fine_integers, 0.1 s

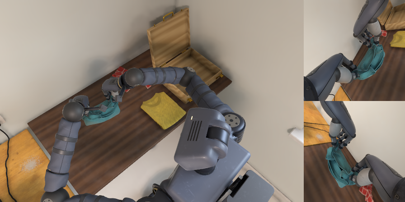R 553 -26 289, 4 1 -100, 93 36 4, 1, tips 16 35 125, 22 52 126, 3 50 124, -12 48 121, -28 49 109. L 570 96 289, 4 -4 -100, -79 61 -5, 0, tips 16 -40 125, 21 -56 127, 3 -54 125, -13 -47 122, -28 -49 109. Base. Camera -27 364 1266, 37 -43 -82, -72 -69 4
55272,-2638,28892,17546,25733,546,103,1550,3479,12505,2152,5150,12603,303,5013,12413,-1219,4754,12138,-2762,4886,10941,57042,9626,28913,-13748,28032,-761,0,1554,-4036,12486,2134,-5576,12685,305,-5422,12520,-1260,-4716,12160,-2761,-4900,10904,0,0,0

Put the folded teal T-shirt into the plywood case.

55254,-2822,28892,17551,25736,563,0,2077,7597,10344,1821,2602,11287,462,4122,11923,-1215,4725,12123,-2753,4882,10941,57043,9509,28929,-13746,28024,-737,0,2050,-8038,10233,1899,-3029,11506,521,-4308,12001,-1258,-4709,12206,-2751,-4896,10904,0,0,-496
